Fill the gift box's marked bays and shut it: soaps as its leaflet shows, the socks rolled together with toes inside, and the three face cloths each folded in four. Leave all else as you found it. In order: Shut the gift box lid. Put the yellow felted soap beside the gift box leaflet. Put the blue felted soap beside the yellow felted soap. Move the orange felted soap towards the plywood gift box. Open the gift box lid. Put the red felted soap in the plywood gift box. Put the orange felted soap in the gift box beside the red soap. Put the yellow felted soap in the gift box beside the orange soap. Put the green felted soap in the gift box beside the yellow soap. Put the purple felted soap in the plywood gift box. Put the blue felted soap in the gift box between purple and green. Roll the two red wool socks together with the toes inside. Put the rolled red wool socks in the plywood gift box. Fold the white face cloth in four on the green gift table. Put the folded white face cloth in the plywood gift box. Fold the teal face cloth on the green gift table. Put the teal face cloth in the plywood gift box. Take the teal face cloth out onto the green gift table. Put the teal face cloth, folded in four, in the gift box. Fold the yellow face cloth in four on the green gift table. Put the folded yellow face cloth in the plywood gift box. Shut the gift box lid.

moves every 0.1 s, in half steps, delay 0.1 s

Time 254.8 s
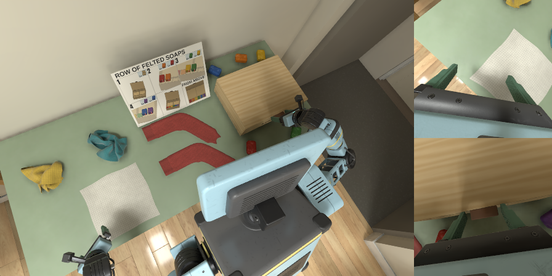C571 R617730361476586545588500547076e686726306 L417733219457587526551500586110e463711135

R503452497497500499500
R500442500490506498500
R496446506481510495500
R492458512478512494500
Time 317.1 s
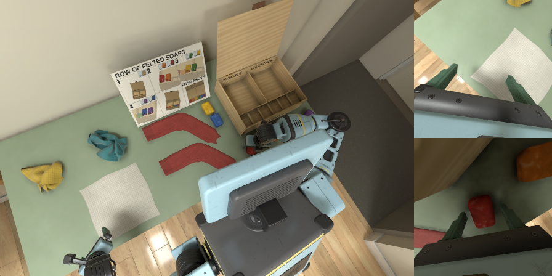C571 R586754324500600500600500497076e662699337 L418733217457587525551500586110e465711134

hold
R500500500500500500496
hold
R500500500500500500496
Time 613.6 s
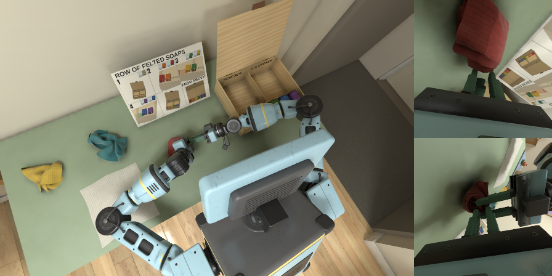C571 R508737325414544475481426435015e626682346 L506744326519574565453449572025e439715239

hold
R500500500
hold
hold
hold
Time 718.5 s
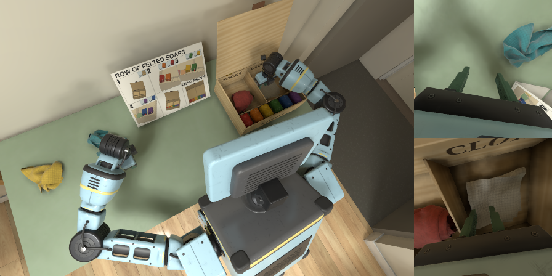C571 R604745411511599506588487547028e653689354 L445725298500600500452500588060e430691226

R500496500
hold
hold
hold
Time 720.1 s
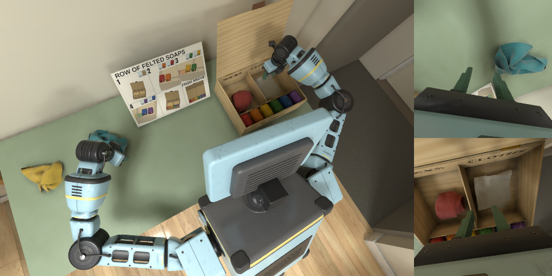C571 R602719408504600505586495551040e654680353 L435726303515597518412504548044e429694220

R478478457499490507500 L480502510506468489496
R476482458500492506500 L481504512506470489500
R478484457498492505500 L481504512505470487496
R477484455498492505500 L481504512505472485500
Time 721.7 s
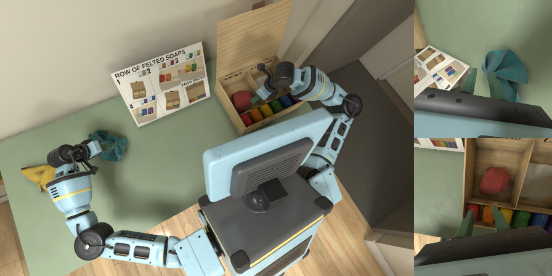C571 R579709369482598508566506575040e661678349 L420736314546580538424558470028e430701224

R473498457503490507500 L485524515496476476500
R474498459503490507500e496492500 L485522515497476477500
R480498467502492506500e494492500 L488518512497482484500
R486498478502494504500e492494501 L492512508499488487500
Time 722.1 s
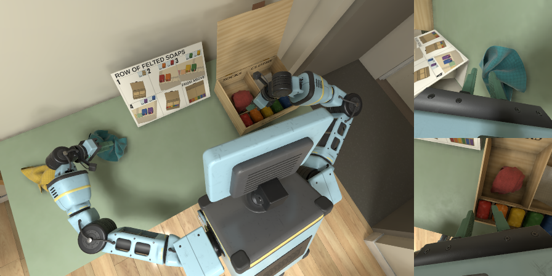C571 R573708360477597509560506580040e660677349 L417741317552573545442569456028e430704228

R491500489 L495506504500494494500
L499502503499498498500
hold
hold
L505500502499502503500
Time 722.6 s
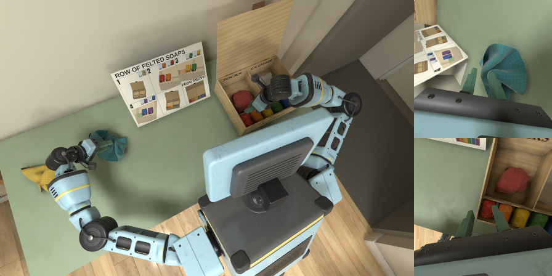C571 R572708358476597509558507581040e659676349 L416742318553571546447571453028e431705229

L510502504496502506500
L516502506492504508500
L516502508491506510500
L519504509492506512500
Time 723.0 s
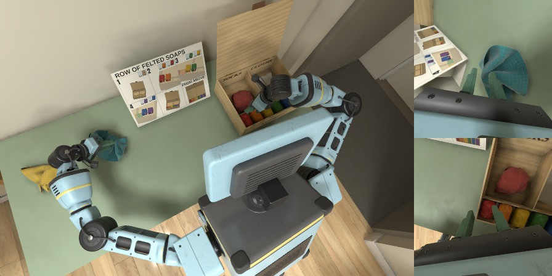C571 R572708358476597509558507581040e659676349 L418742319552573544444568453028e431704230

L518504507492506512500
L516508506491506510500
L514512507492506508500
L511516506494506507500
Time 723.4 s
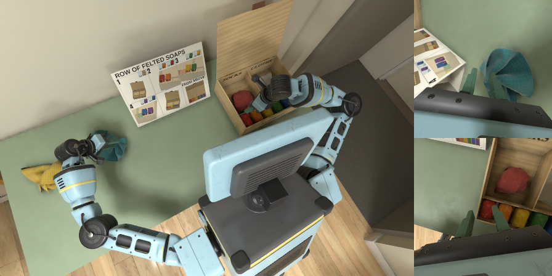C571 R572708358476597509558507581040e659676349 L422744321547581536436559451028e431703232

L509520505496504506500
L509522507497502503500
L509520507
L510518509501500497500
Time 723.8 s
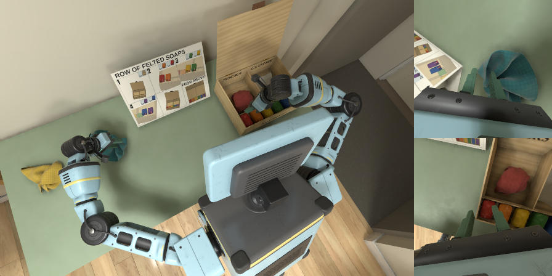C571 R572708358476597509558507581040e659676349 L424747322545584532432555452028e432704234

L511516511505500496500
L510512509505500496500
L509508505504500494500
hold
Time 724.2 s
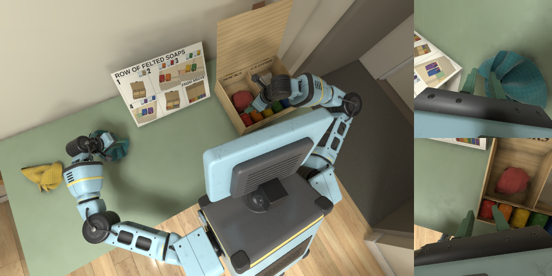C571 R572708358476597509558507581040e659676349 L427751324546582533433557453028e432706235

L501502502
hold
hold
hold
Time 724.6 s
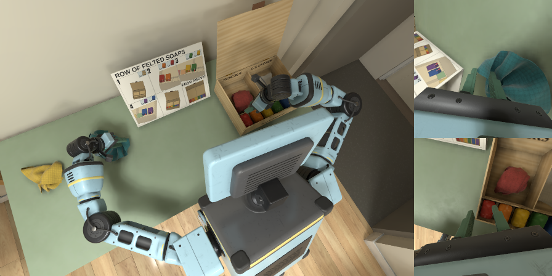C571 R572708358476597509558507581040e659676349 L428752324548581534434559453028e432707235

L500502500496500506503
L500506500492500512500
L503508501487500516500
L501510502484500520500
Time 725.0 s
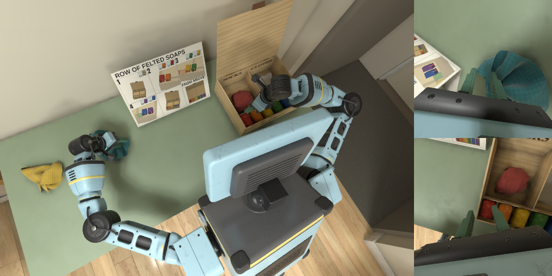C571 R572708358476597509558507581040e659676349 L428752324544584532432554452031e432706235

L501510502483500522500
L501510502483500522500
L501508502483500522500
L501508502483500522500
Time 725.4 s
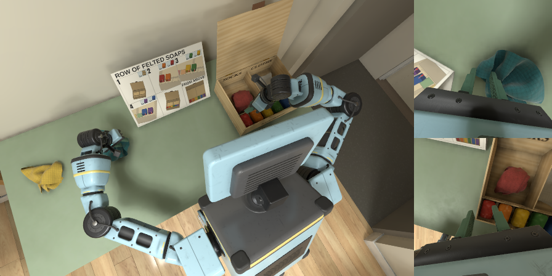C571 R572708358476597509558507581040e659676349 L428755325528594520423534446031e433703239

L501508502485500521500
L501510502485500521500
L500508500483500522500
L501508502485500521500e507484523
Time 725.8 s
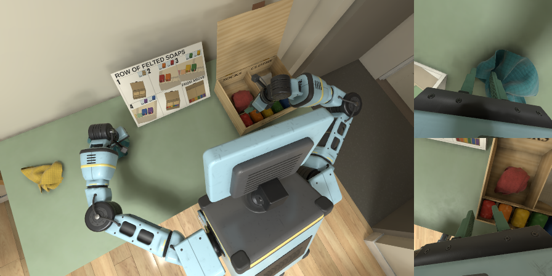C571 R572708358476597509558507581040e659676349 L428757325511599508419514443031e434701244

L501506502487500516500
L500504500491500510500
R500500500 L500506500496500506500
L500510500
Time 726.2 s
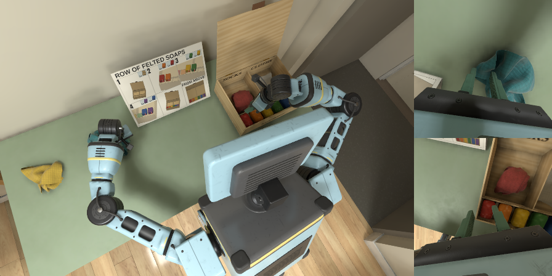C571 R572708358476597509558507581040e659676349 L428758325500600500418500443031e436699248

L500510500
L500508500
hold
hold
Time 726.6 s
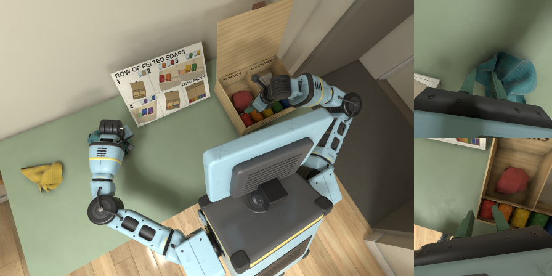C571 R572708358476597509558507581040e659676349 L428759325500600500418500443031e436699249

L500504500
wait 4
R500500500
hold
hold
hold
L497504499500500500497
L496504495500500500496
L493504494
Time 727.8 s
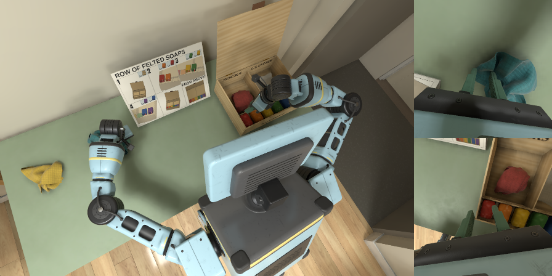C571 R572708358476597509558507581040e659676349 L428759325499600500418499443029e436699249

L494504496499500498497
L494504496
L494504496500500500497
L493504494
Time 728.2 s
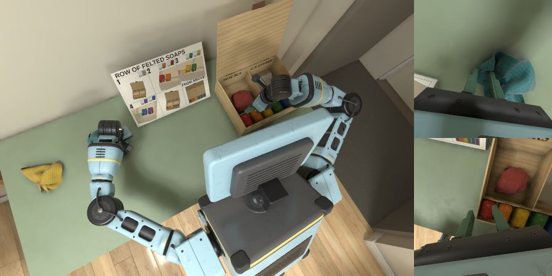C571 R572708358476597509558507581040e659676349 L427759324500600500418500443021e436699248

L496504495500498500497
L494504496
L494504496499500498497
hold
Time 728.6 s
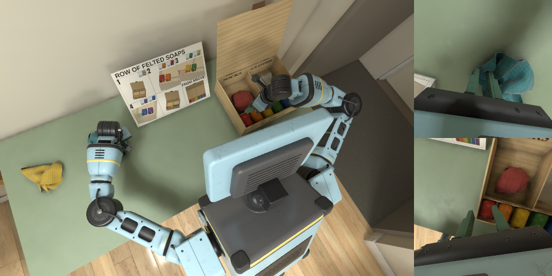C571 R572708358476597509558507581040e659676349 L426759324499600500418500442015e435699247

L499504498500500500497
hold
L499504498500500500497
hold
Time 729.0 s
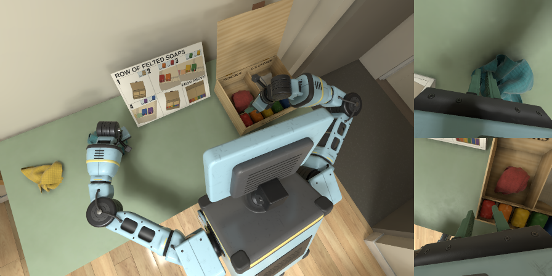C571 R572708358476597509558507581040e659676349 L426759323500600500418500443010e435699247

L500504500500500500497
hold
hold
hold
L498504501497500499497
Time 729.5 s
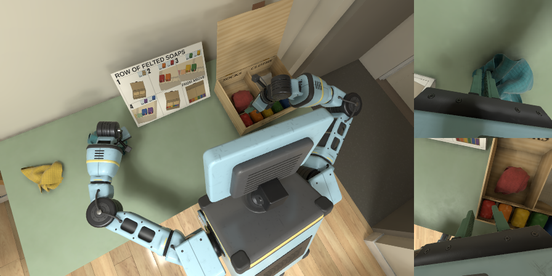C571 R572708358476597509558507581040e659676349 L426759323499600501418500443008e435699247

hold
L499504498
hold
hold
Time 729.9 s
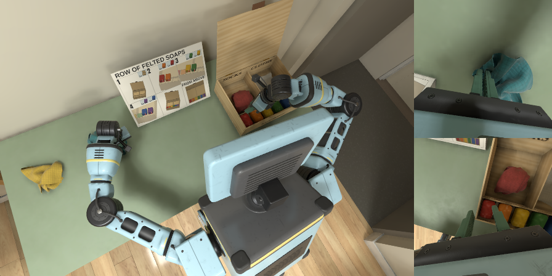C571 R572708358476597509558507581040e659676349 L426759324500600500418500443005e435699247

L499502498
L499496498
L499488498
L498476496500500500497
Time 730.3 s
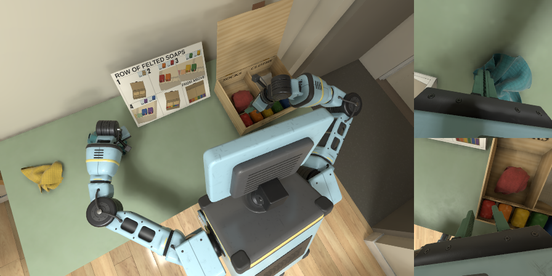C571 R572708358476597509558507581040e659676349 L426758323500600500418500443003e435699247

L500460496
L502452495
L502452495500500500505
L501456493
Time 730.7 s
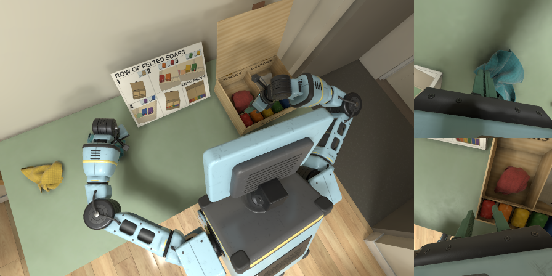C571 R572708358476597509558507581040e659676349 L426749322500600500418500443002e435696246

L501462493
L500470496
L499484498
L500496500
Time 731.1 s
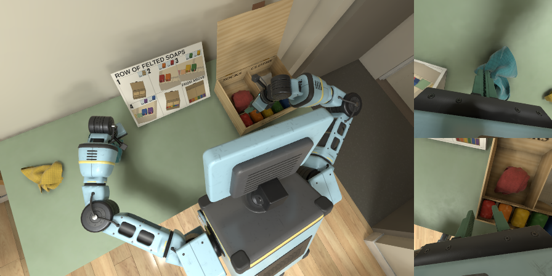C571 R572708358476597509558507581040e659676349 L426741321500600500418500443002e434692245

hold
hold
hold
L499480498504500500500
L498460496506500500500
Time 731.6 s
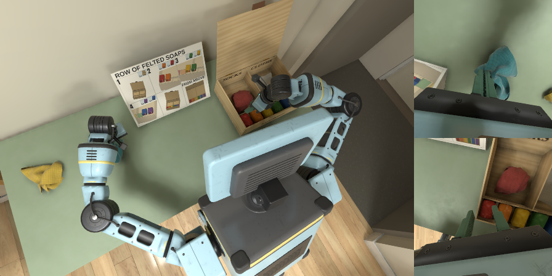C571 R572708358476597509558507581040e659676349 L426741321500600500418500443002e434692245

L500440494508500499500
L502430495511500500500
L502424495513500499500
L503426492513500499500e498468479
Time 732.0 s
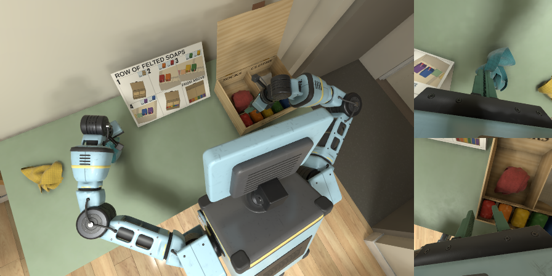C571 R572708358476597509558507581040e659676349 L426727320500600508418504443002e433688241

L506426493513500501500
L508426494513500501500
L511426495514500498500
L516426496514500498500
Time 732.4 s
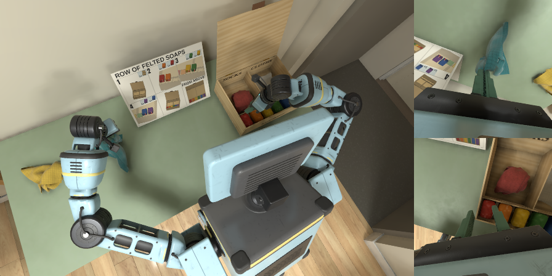C571 R572708358476597509558507581040e659676349 L427710319500598518418511444002e433682237

L518428497513500501500
L523428497515500500500
L525428498515500500500
L527430497515500500500
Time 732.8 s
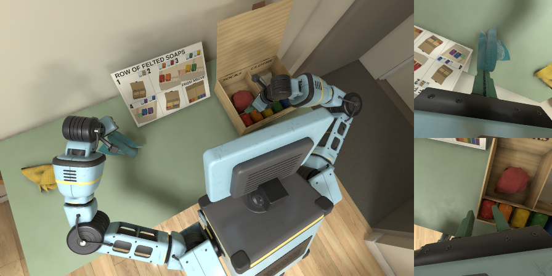C571 R572708358476597509558507581040e659676349 L432694318500596529418517445002e433677234

L532432499517500499500
L539434499517500499500
L545438503515500500500
L551442507515500500500e507476497
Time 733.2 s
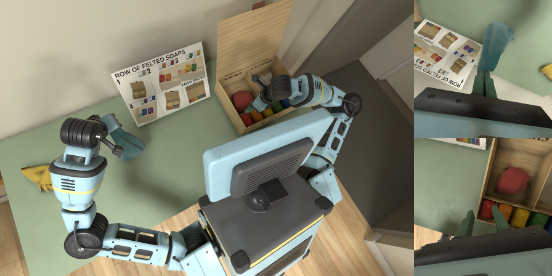C571 R572708358476597509558507581040e659676349 L439679318500591541418524448002e434673232

L553448508515500500500
L558452508515500500500
L563460510515500500500
L568468513514500498500
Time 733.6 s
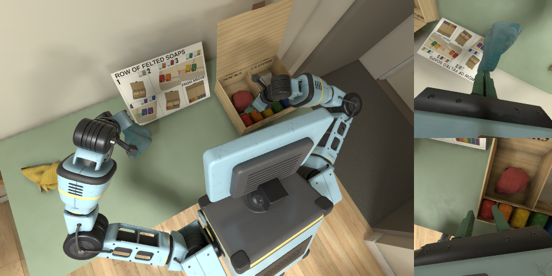C571 R572708358476597509558507581040e659676349 L452667319500586551418530450002e435668232

L570478512514500498500
L572486511513502499500
L575492512511502500500
L575494514511500500500e510484513
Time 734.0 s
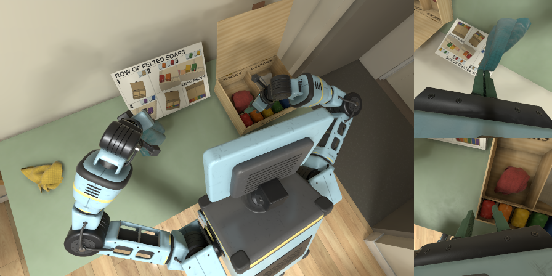C571 R572708358476597509558507581040e659676349 L468663322501580560418535454002e437666235

L575496512511500500500
L572496511509500501500
L557498511506500500500
L538500508506500500500
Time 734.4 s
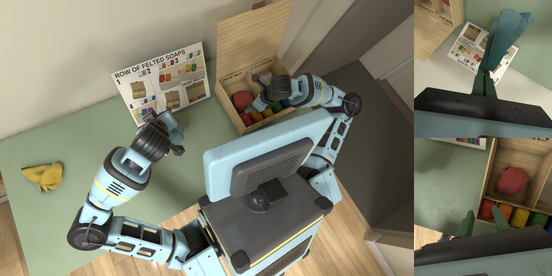C571 R572708358476597509558507581040e659676349 L484662324500576565418538456002e440662239

L519500503
hold
hold
hold
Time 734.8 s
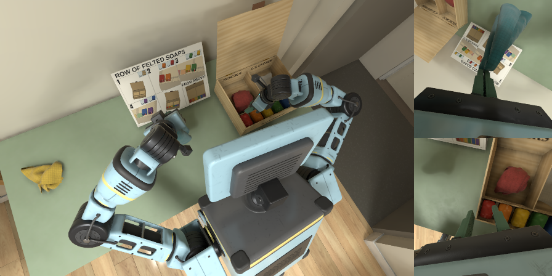C571 R572708358476597509558507581040e659676349 L487662325501574567419539457002e441661241

hold
hold
hold
hold
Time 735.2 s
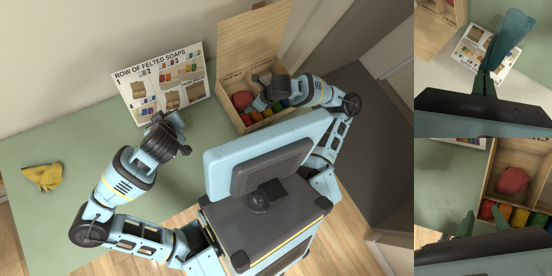C571 R572708358476597509558507581040e659676349 L487662325501574567419539457002e441661241

hold
hold
hold
hold
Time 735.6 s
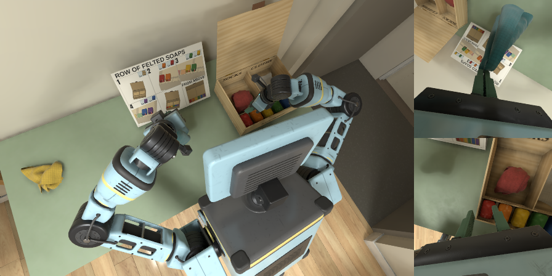C571 R572708358476597509558507581040e659676349 L487662325501574567419539457002e441661241

hold
hold
hold
hold
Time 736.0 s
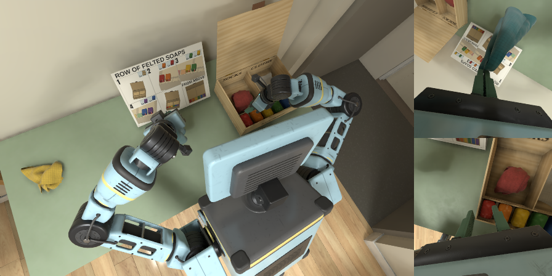C571 R572708358476597509558507581040e659676349 L487662325501574567419539457002e441661241

hold
hold
hold
hold
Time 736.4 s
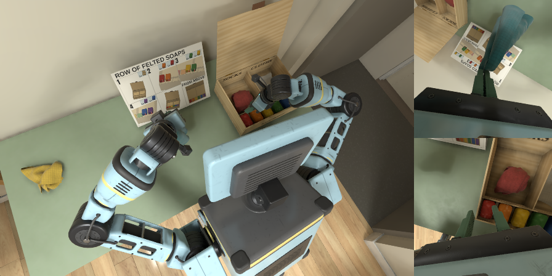C571 R572708358476597509558507581040e659676349 L487662325501574567419539457002e441661241

hold
hold
hold
hold
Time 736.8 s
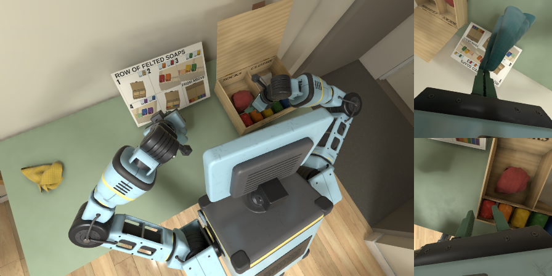C571 R572708358476597509558507581040e659676349 L487662325501574567419539457002e441661241

hold
hold
hold
hold
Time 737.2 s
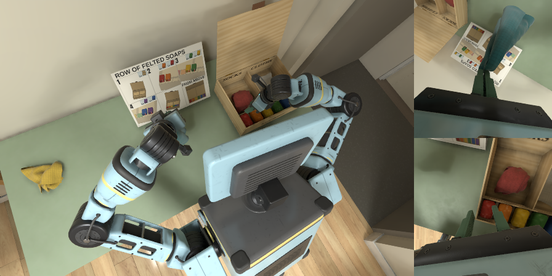C571 R572708358476597509558507581040e659676349 L487662325501574567419539457002e441661241

hold
hold
hold
hold
